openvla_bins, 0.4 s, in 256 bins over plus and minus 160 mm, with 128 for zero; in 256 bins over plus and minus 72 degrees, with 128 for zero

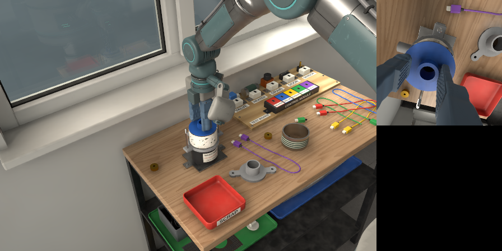R 52 -1 1044, 8 79 61, 55 47 -69, 43. Camera 783, -8 -79 -61

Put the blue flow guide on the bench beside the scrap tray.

127 129 130 128 128 128 8
